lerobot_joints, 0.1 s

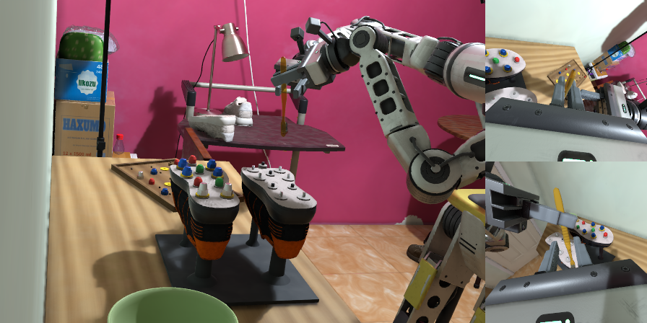R joints 112 74 -120 120 -29 14 119, 471 -155 1129, 52 80 -30, 83 -56 -3, 30. L joints 55 -5 -43 102 -153 81 43, 503 -134 1158, 61 -62 -49, -50 -78 36, 7. Torso joints 460. Base. Camera 920 1096 1350, -27 -92 -28, -96 24 12
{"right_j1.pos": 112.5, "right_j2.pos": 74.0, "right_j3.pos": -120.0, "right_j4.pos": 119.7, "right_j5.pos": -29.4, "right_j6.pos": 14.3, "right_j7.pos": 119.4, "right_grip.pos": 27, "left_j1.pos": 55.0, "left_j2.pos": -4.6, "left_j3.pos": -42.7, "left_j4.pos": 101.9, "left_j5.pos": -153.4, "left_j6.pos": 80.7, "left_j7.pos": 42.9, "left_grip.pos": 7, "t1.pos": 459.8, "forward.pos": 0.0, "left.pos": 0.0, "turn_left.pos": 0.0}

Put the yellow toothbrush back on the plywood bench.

{"right_j1.pos": 110.3, "right_j2.pos": 70.7, "right_j3.pos": -119.0, "right_j4.pos": 118.7, "right_j5.pos": -28.4, "right_j6.pos": 11.5, "right_j7.pos": 118.8, "right_grip.pos": 27, "left_j1.pos": 55.0, "left_j2.pos": -4.6, "left_j3.pos": -42.7, "left_j4.pos": 102.0, "left_j5.pos": -153.4, "left_j6.pos": 80.7, "left_j7.pos": 42.8, "left_grip.pos": 0, "t1.pos": 459.7, "forward.pos": -0.1, "left.pos": 0.0, "turn_left.pos": 0.0}
